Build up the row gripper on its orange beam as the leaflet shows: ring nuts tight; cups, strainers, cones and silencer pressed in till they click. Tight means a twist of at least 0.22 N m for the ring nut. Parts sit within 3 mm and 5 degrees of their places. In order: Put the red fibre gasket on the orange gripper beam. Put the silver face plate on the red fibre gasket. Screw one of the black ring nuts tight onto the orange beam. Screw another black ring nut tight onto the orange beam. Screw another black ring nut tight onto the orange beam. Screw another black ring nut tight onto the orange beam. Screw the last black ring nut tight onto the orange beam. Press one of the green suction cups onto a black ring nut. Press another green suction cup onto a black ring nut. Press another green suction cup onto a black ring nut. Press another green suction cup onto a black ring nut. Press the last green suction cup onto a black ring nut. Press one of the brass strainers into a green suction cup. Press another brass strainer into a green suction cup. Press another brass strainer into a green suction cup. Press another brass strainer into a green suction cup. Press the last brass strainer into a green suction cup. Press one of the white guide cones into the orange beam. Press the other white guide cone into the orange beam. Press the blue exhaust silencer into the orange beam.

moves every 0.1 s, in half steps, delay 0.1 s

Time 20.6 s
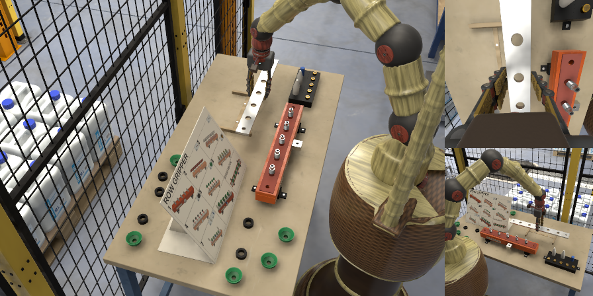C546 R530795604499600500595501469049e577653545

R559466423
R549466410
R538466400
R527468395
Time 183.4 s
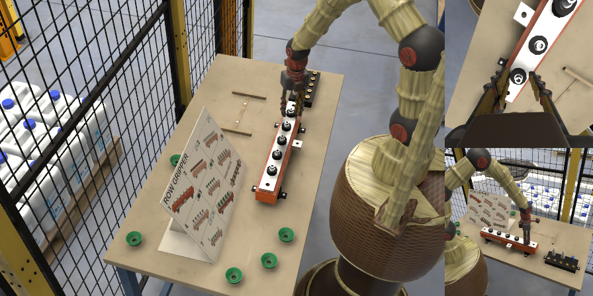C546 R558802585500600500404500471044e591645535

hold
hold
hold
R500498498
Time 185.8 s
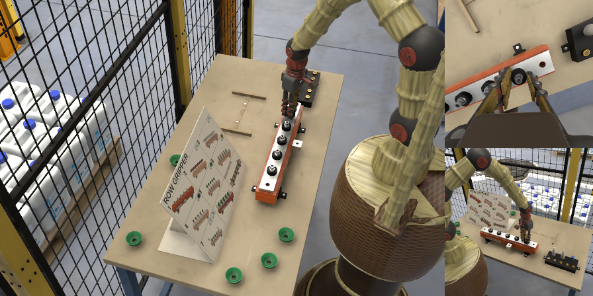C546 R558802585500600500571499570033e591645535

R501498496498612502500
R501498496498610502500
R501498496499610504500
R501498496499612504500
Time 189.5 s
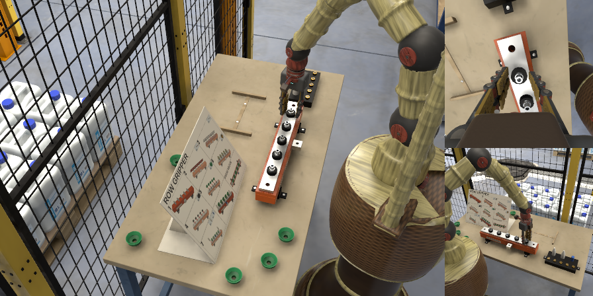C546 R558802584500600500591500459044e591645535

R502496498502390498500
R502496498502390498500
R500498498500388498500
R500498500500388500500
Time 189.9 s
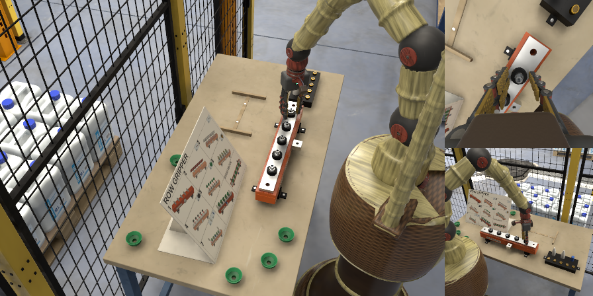C546 R558802584500600500596500528044e591645535

R500498498500388500500
R502496498500390500500
R502496498502390498500
R502496498502388498500
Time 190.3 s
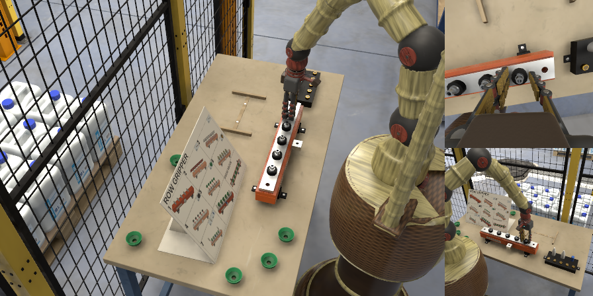C546 R558802584500600500537500593044e591645535

R500498498500388500500
R500498498500388500500
R502498498500390500500
R502496498502388498500
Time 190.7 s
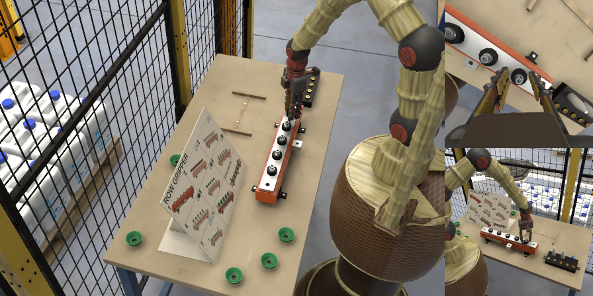C546 R558802584500600500458500591044e591645535

R502496498502388498500
R500496498500388500500
R500496498500390500500
R500498500500400500500
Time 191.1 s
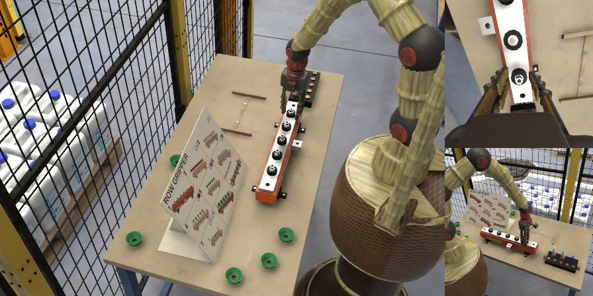C546 R558802584500600500405500531044e591645535

R502498498500416500500
R502496498500442500479
R502496498502474500500
hold
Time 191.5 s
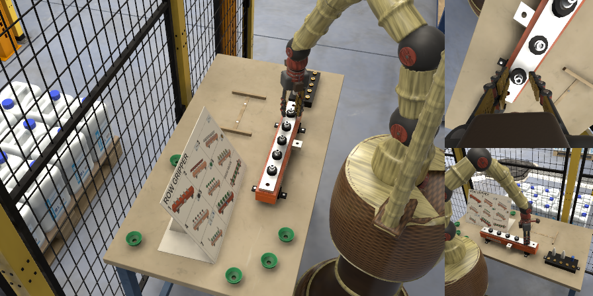C546 R558802585500600500404500471044e591645535

R500498498500500500500
R500496498
hold
hold
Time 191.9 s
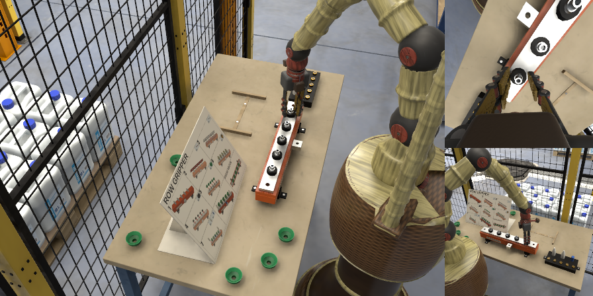C546 R558802584500600500405500468036e591645535

hold
hold
hold
R500496498500514500500
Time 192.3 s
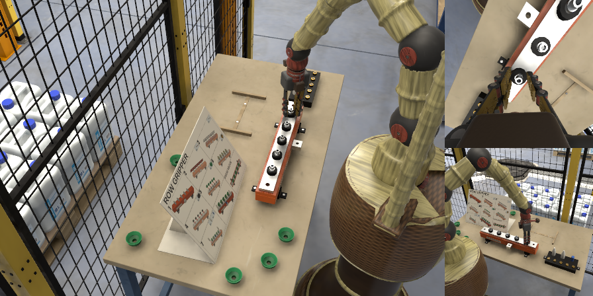C546 R558802585500600500405500469033e591645535

R500496498500540500500
R500496498500570500500
R500496498500594502500
R500496498500606502500
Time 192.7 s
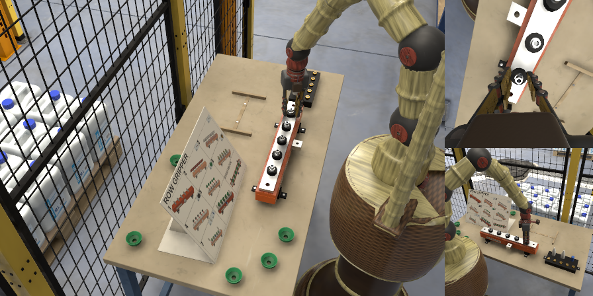C546 R558802585500600500400500495033e591645535

R500496498500610502500
R500496498500612502500
R500496498500612502500
R500496498500612502500
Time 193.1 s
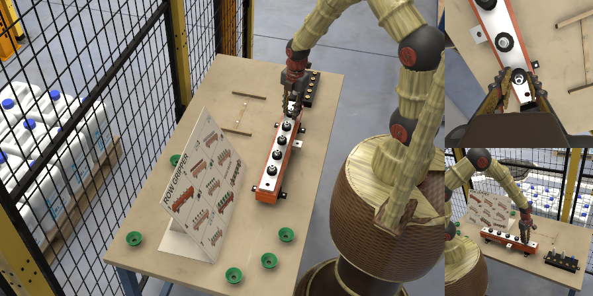C546 R558802584500600500420500560032e591645535

R500496498500612502500
R500496498500612502500
R500496498500612502500
R501496496500610502500
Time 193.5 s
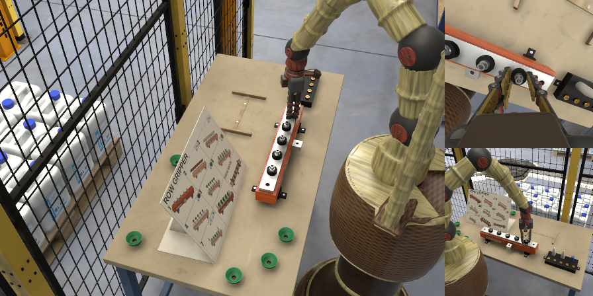C546 R558802585501600500499500600032e591645535

R501496496501610504500
R501496496502612502500
R501496496500612502500
R501496496500612502500
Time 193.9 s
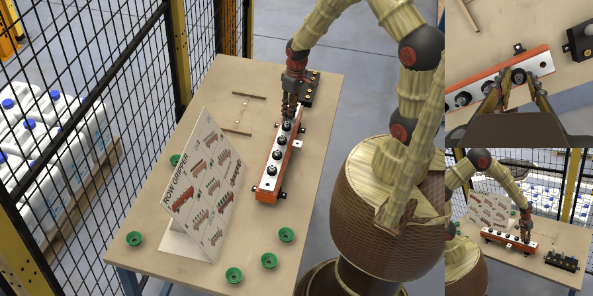C546 R558802585500600500571500570032e591645535

R501496496500612502500
R501498496500612502500
R501498496500612502500
R501498496500612502500
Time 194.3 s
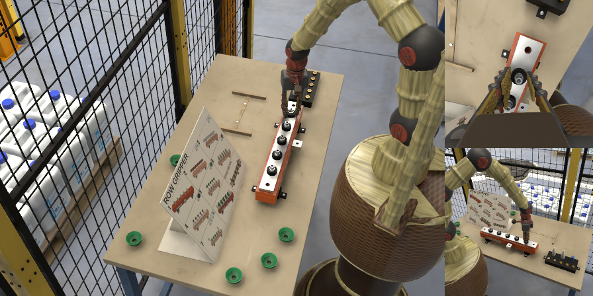C546 R558802585501600500600499497032e591645535

R501498496500612502500
R501498496502612502500
R501498496502612502500
R501498496501612504500
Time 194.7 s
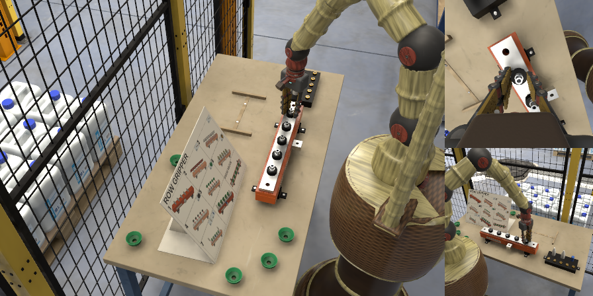C546 R558802585501600500566499425032e591646536

R501498496501610504500
R501498496502610502500
R501498496502612502500
R501496496502604502500
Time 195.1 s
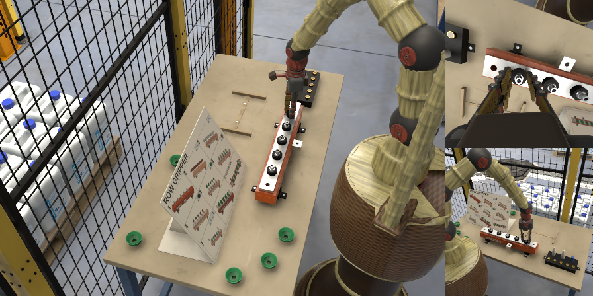C546 R558802585501600500492500400032e591646536

R500496498502586502500
R500496498502558502500
hold
R500496498500506500500
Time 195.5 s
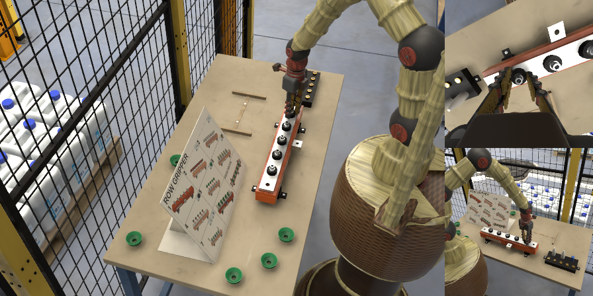C546 R558802585500600500436500423032e591645535

hold
hold
hold
R500496498500500500511
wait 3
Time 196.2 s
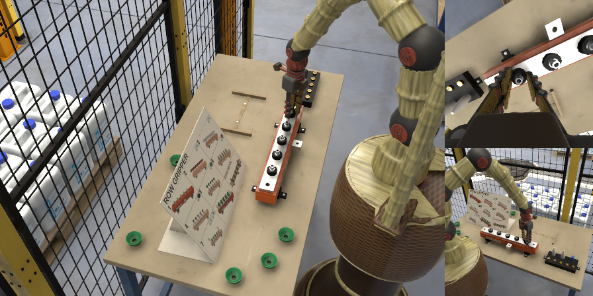C546 R558802585500600500434500425032e591645536

hold
hold
hold
hold
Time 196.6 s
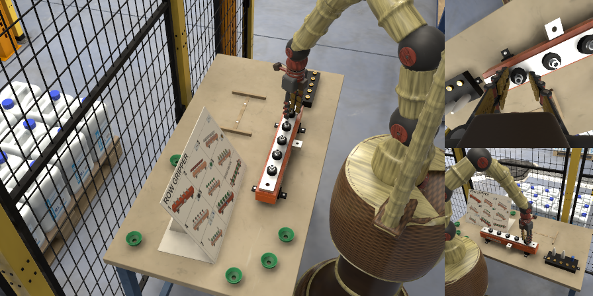C546 R558802585500600500434500425044e591645535

R500498498500486500500
R500498498502458500500
R500498498502428500500
R502496498500404500500
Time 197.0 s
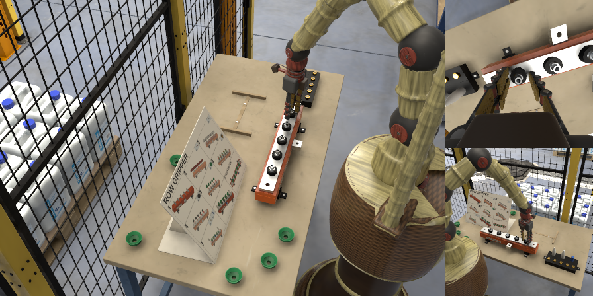C546 R558802585500600500450500413043e591645535

R502496498500390500500
R502498498500384500500
R502498498500384498500
R502498498500384498500
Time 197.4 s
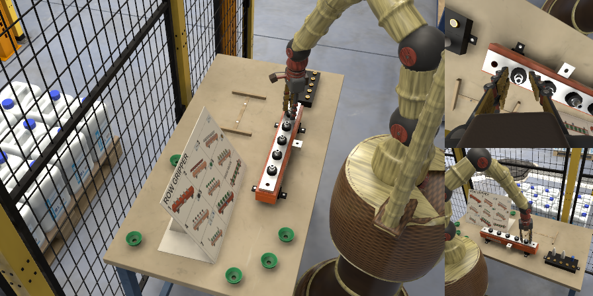C546 R558802584500600500527500404043e591645535

R500496498500384500500
R500496498500384500500
R502496498502384500500
R502498498502384500500
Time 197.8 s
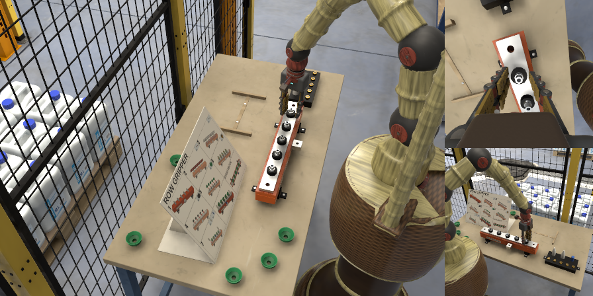C546 R558802584500600500585500447043e591645536

R502498498500394498500
R500498498500412498500
R500498500500440500479
R502498498500472500500
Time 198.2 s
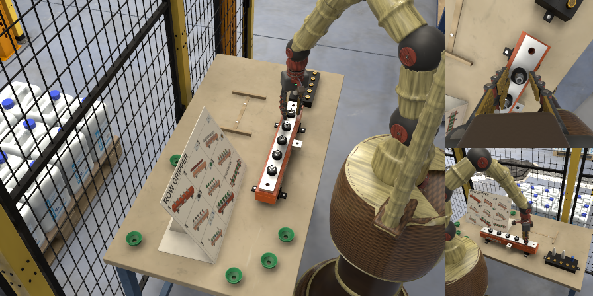C546 R558802584500600500598500520043e591646535

R502496498
hold
hold
hold
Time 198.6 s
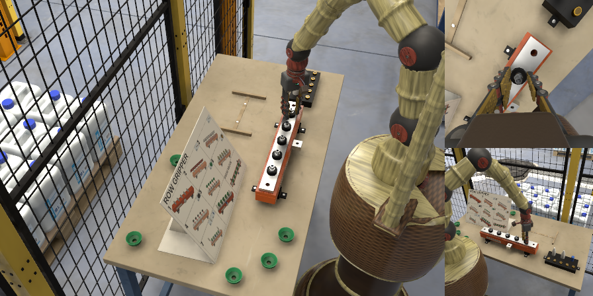C546 R558802584500600500595500532034e591646536

hold
hold
R498496498500516500500
R498496498500542502500
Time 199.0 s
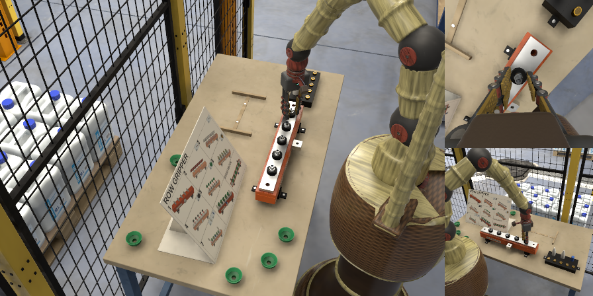C546 R558802584500600500595500531033e591646536

R498496498500572502500
R498496498500598502500
R498496498500612502500
R498496498500618502500
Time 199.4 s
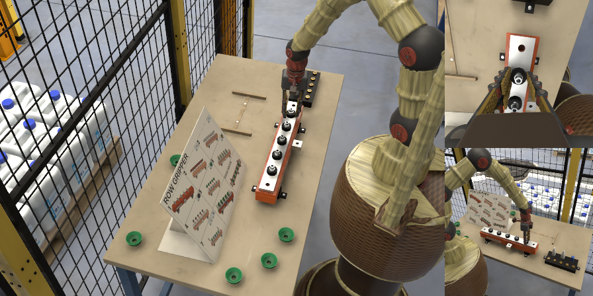C546 R558802584501600500597499475033e591646536

R500496498500618502500
R500496498502618502500
R500496498502616502500
R500496498502616502500
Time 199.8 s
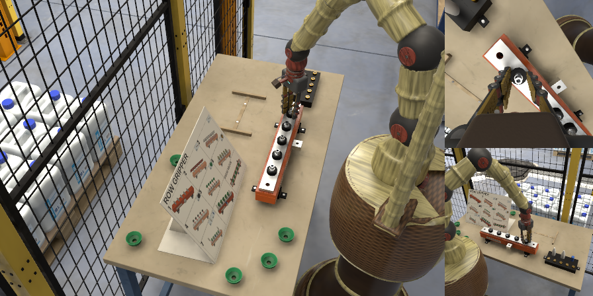C546 R558803584501600500554499416033e591646536

R500496498502606502500
R502496498502590502500
R502496498500562502500
R505496497500530500500
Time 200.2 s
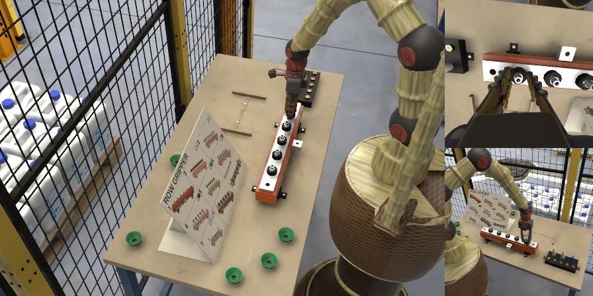C546 R558803585500600500477500403033e591646536

hold
hold
hold
R507496495500502500520
hold
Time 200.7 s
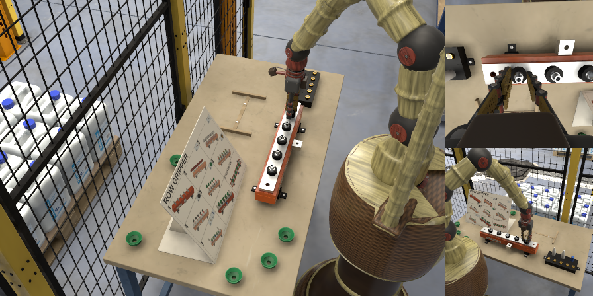C546 R558802585500600500470500404032e591646536

hold
R507496495500502498500
hold
hold
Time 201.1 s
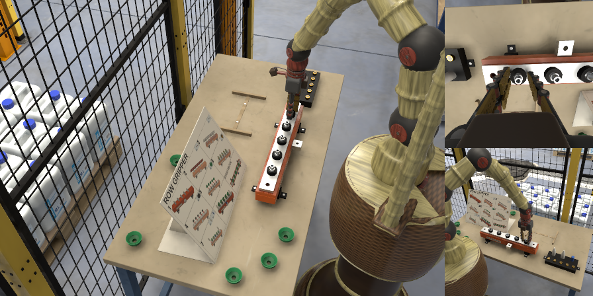C546 R558802584500600500470500405041e591645535

hold
hold
R500488500
R500472498
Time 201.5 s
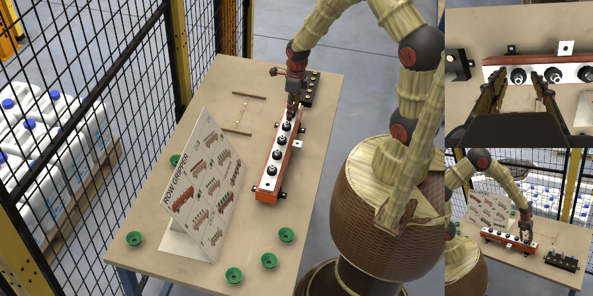C546 R558802584500600500469500405052e591646535

R494450497500498500500
R482430497500496500500
R458430500500492500518
R429452502500488500500
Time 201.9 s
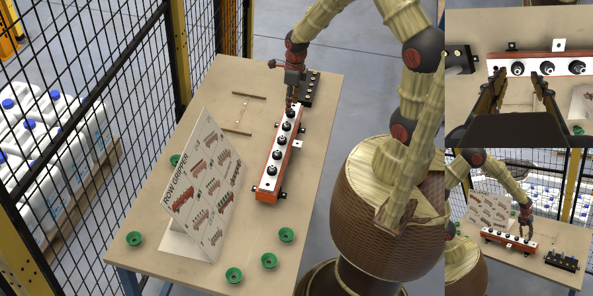C546 R555791585500600501471500404052e593641531

R409482501498484500500
R398502504498484500500
R399512502500482500500
R401514502500482502500
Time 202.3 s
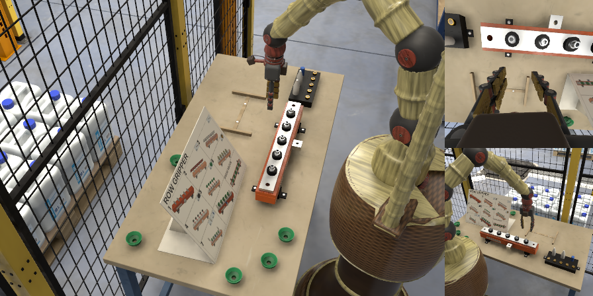C546 R536789585501600500482500402058e586642530

R401514502500482502500
R401516502500482502500
R395518503502482502500
R389520503502480502500
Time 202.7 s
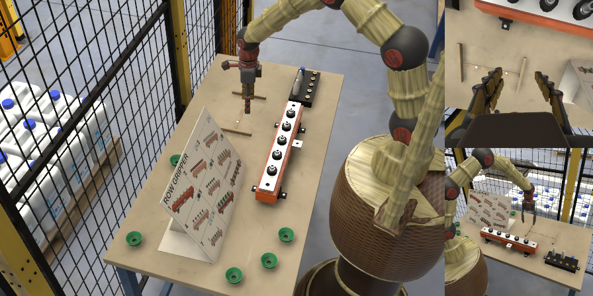C546 R515793586501600500495500400070e573650533

R378520503501478504500
R375522501500478502500
R374522494500476502500
R377524483500474502500
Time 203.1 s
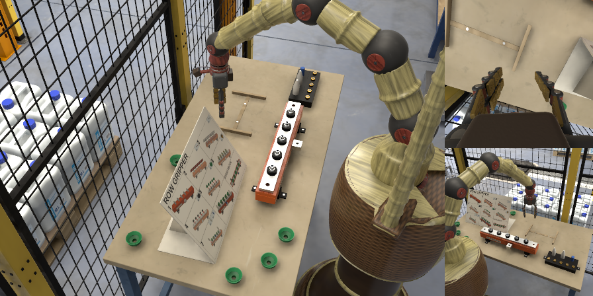C546 R488798586502600500511500401070e558663536

R386524466501474504500
R398524447501474504500
R413524427501474504500
R430524407500474502500
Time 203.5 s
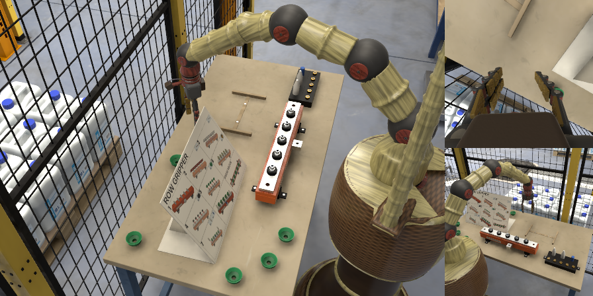C546 R465804578501600500530500404070e544677533

R446524395500476502500
R461522391500478502500
R473518401500480502500
R483512417500484502500
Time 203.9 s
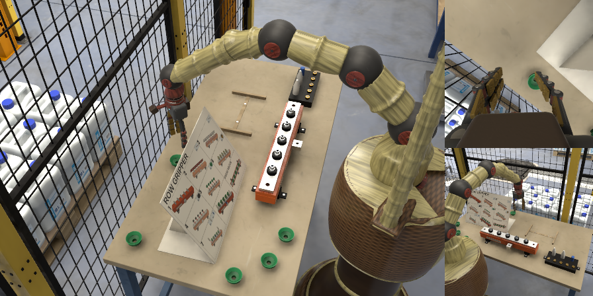C546 R453810556501600500545500411070e536681523

R488508440500488502500
R494504459498492502500
R499502476
hold
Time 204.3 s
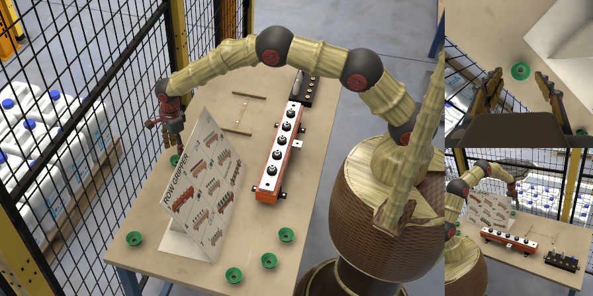C546 R451812544500600500553500415070e533682516

hold
hold
R502496500
R502498500
R504508501
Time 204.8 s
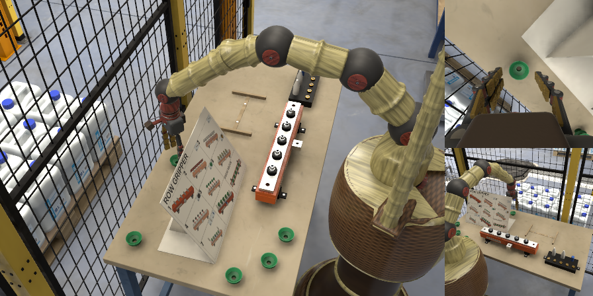C546 R451812544500600500552500415070e533682516

R506522501
R506536501
R504540501
R504534501
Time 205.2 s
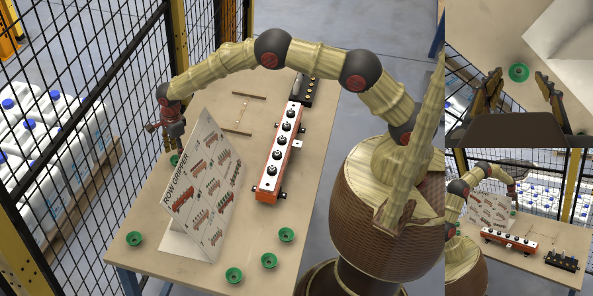C546 R451817544500600500552500415070e532685516

R502520500
R504508501
hold
hold
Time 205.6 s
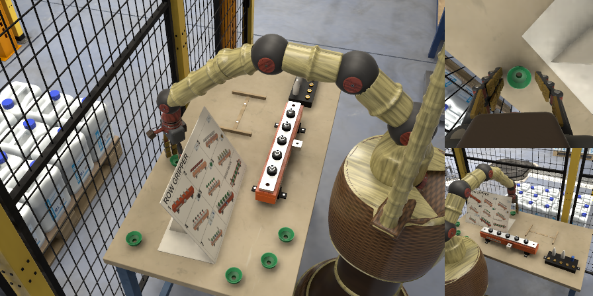C546 R451823544500600500552500415070e531688517

R502494500500500500467
hold
hold
hold
